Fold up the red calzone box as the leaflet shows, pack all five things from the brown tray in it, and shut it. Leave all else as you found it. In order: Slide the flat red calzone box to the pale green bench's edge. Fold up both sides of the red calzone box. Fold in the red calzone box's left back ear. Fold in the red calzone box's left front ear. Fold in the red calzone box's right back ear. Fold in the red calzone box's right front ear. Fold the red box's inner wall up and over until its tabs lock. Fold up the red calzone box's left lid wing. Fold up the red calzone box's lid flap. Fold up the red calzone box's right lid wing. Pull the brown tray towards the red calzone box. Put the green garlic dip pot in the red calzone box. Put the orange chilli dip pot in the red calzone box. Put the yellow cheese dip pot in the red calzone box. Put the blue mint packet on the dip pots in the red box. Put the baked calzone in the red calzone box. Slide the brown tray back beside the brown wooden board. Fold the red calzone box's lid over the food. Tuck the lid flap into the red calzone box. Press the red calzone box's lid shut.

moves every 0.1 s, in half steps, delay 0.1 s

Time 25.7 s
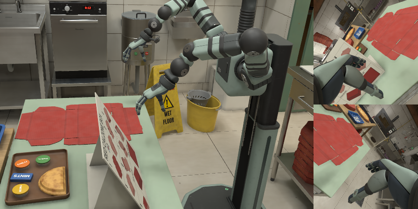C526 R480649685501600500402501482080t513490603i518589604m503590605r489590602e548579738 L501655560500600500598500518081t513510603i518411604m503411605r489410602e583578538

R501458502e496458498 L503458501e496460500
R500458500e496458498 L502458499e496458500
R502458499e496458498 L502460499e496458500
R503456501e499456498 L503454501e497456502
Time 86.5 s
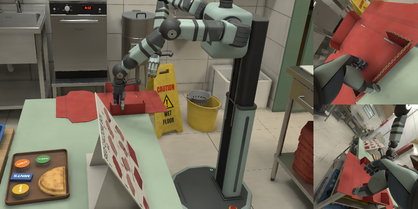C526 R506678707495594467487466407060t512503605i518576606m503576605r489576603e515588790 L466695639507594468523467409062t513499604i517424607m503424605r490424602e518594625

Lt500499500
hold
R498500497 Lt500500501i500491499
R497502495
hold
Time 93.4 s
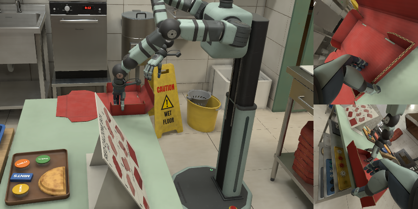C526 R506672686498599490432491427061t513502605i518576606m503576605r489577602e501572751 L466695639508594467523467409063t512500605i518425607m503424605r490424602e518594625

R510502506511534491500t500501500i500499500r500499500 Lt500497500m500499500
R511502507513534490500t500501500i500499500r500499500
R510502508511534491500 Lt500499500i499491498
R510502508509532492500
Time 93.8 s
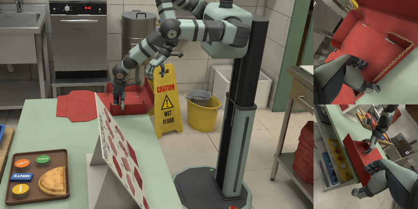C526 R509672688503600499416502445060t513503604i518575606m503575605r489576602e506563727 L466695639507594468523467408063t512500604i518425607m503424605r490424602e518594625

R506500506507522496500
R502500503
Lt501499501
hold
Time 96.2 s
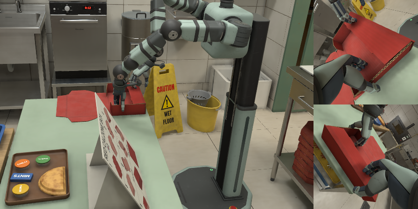C526 R487684682505600502407506462045t513508604i518564604m504567605r489571602e503573721 L467695638507595469523469408063t512499605i517423607m503425605r490423602e518594624

R493544504i500507502 Lt501501500
Ri500513503m500506502
R504540507i499517504 Lt501501500
Ri499520504m499510503 Lt500501500m500499500
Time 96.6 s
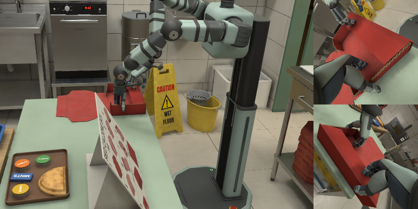C526 R485685681503600500407503463034t513511604i518554601m504560602r489568602e503574721 L467695638507595469523468408065t512501605i516423607m503424605r490423602e518594624

Ri499522504m499511503 Lm500495500r500494500
R505536509i499524504m499514504
R501520509t500497500i499530503m500519504r500503500 Lt500497500i501493498
R500506507t499500500i500529503m500515504r500500499 Lt500492501i501496499m500499500
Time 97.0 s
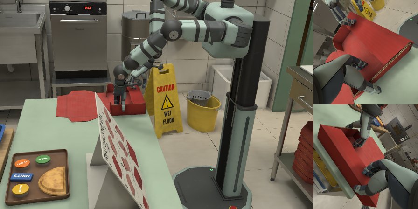C526 R485685681503600500407503462035t513511604i517556602m503563603r489568602e503574721 L467695638507595469524468408068t513502605i516423607m503421605r490419602e518594624

R501500506t500497500i500530499m500514502r500503500 Lt500489501i501498500m500501500
R510492506t500499500i501506499m500507501r500501500 Lt500491501m500504500r500506500
R522490506t500496500i501492500m500508500r500504500 Lt500495500i500495499
R525492506i500488501m500504499r500503500 Lt499498500i500495499m500502500
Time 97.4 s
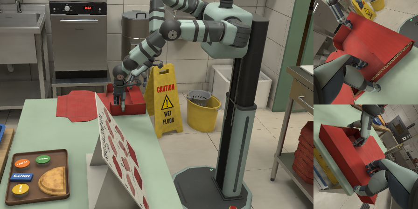C526 R486684683506600502408506462060t513509604i517586604m503578607r489570602e504572721 L467695638507595470523469408063t514498606i518423608m504422605r490418602e519594624

R516502504i500491500m500499499 Lt499500500i500494499
R503512501t500500501i500499500m500504499r501500500 Lt499502500i500493498m500499500
R496518500t500501500i500498500m500498500r500499500 Lt499502500
R495520499t500503500i500495500m500495500r500497500 Lt499502500i500492498m500499500
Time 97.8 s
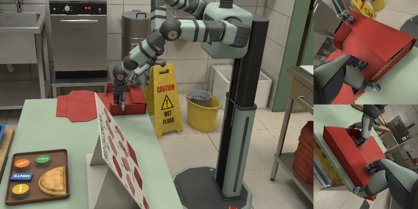C526 R489683683506600503407506463059t512506604i518574605m503583605r489573602e504571721 L467695638507595470523469408062t514499605i518423608m504425605r490423602e518594624

R493524500m500489500
R493530500t500504500i500494500m500488500r500496500 Lt499501500i500491498
R491534501t500499500i500499501m500492500r500498500 Lm500499500
R491532501t500507500i500496501m500501500r500498500
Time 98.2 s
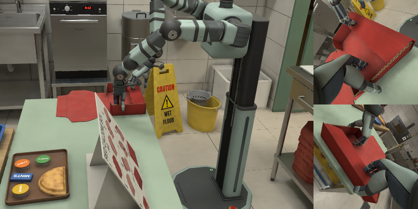C526 R487686682505600502407506463048t513510605i518567604m503573605r490569602e503575720 L467695638507595469523469408066t513502605i518424608m504424605r490423602e518594624

R498524501t501516498i500491500m500500499 Lt500498500i500492498
R503514501t502524495i500484498m500497499r500499500 Lt500496500i500493498m500501500
Rt501515497i500488499m500497500r500497500 Lt500495501i500494499
Rt499489501i500501500m500495501r500499500 Lt499497500i499493498
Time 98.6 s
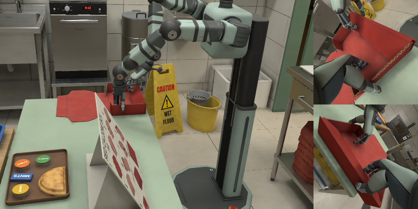C526 R485689682506600502407506463035t513522603i518567605m503572604r490568602e502577720 L466695638507595470523469408065t513501605i518424608m504423605r490423602e518594624

Rt499487502i500499500m500495501r500498500 Lt499499500
Rt499485502i500499500m500496500 Lt499500500i500492498
R503510501t500496501i499500500m500499500
R503514501t500506500i500498500r500497500 Lm500499500
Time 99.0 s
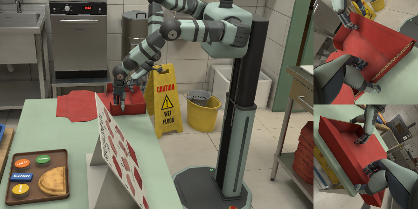C526 R485689682506600502407506463042t512512605i518567605m503567605r490566602e502577720 L467695638507595470523469408064t513500605i518423607m504424605r490423602e518594624

R503518501t501512499i500496500m500498500r500496500 Lt500500499
R505520501
R508520502 Li500492498
R506524503499492503500t500503499 Lt500501500i500493498m500495500r500494500
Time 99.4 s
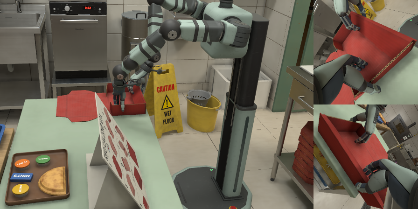C526 R485692682506600502407506463033t513520604i517566605m503566605r490563602e502579719 L466695638507595470523469408065t513501604i518424607m504423605r490423602e518594624

R500534504496480509500e488534514 Lt500502500i499494498r500495500
R498534504496480509500 Li499492498m500495500r500495500
R498522504 Lt500502500i499492498
Rt500506499i500495499m500498499r500499500 Li499490498m500495500
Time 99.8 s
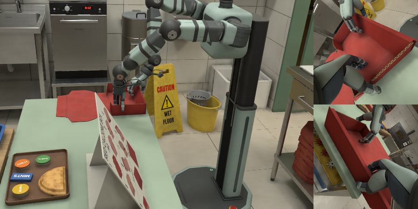C526 R485697683500600500411501454032t514520604i517566605m503565605r490562602e500584721 L466695638507595470523469408067t513502604i518424606m504421605r490418602e518594624

Rt499507499i500494500r500498500 Li499489498m500494500
R500500500t499509498i500493499m500497499 L500500500500500500500i499488497
Rt500509498m500497500 Li499488497m500494500
Rt500511498i500492499m500497500 Li500493498
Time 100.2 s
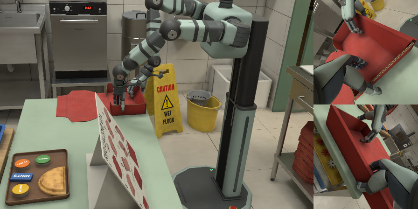C526 R485698683500600501412501453032t514520604i517566605m503564604r490561602e500584721 L467695638507595470523470408073t512504604i517418605m503419605r490418602e519593623

Rt500512497m500497500r500499500 Li500503501m499499500
Rt500513497i500492499 Lt500498501i500506502
R502500499t500514496i500490498m500496499r500498500 L504502500
R502500499 L508508498496500498500m500499501
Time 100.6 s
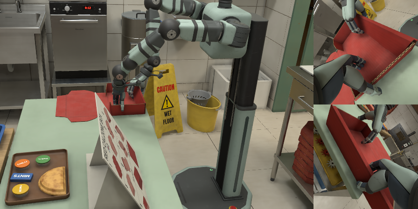C526 R484698683501600501412501453029t513522604i517565605m503563605r490560602e500584721 L466695638507595470523469408076t513505604i517415604m503417605r490418602e519593624

R505500497499500503500t501515496i500488498m500495499 L513518495494500497500
R508500498t502516496i500488498m500495499 L517526493491500496500
R506500499498498501500i500487498 L518526492t500498500i501501500
R501500497498498501500t503516495i500487497m500495499r500498500
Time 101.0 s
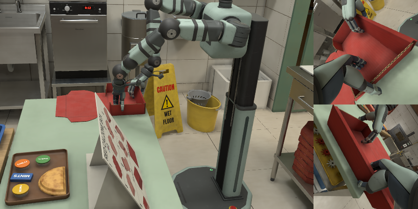C526 R485698683500600501412500453022t512526603i517562605m503560604r490558602e500585720 L466695639506595468523468408074t512504605i517417605m503418605r490418602e518593625

R498500497t503516494i500487497m500496499r500497500 Li502501501m502499501
R500498496t503517494i500487497m500496500r500497500 Lt501498500
Rt503519493m500497500r500497500 Li503501501
R500496496t503520492i499488497m500497500
